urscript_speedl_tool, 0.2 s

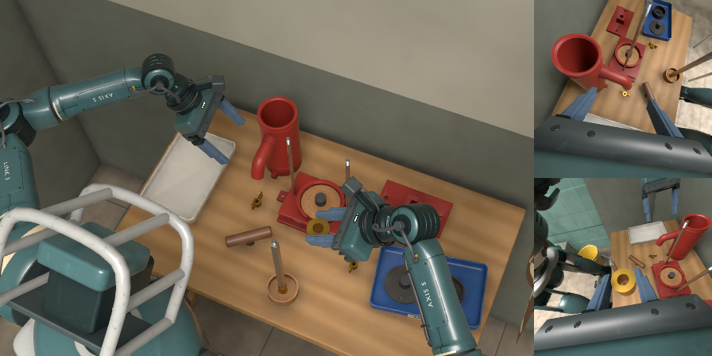R -17 1237 614, -72 62 30, 39 0 92, 40. L -190 1329 868, 54 81 -20, -32 -2 -95, 88. Base. Camera 1532, -7 86 50, 100 9 0

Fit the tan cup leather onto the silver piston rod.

speedl(in_tool([0.146, -0.070, 0.144, 0.10, 0.00, -0.08]), a=5) # right
rq_move(186) # right
speedl(in_tool([0.003, -0.209, -0.083, 0.04, -0.22, -0.04]), a=5) # left
rq_move(51) # left
set_base([0.000, 0.000, 0.00])
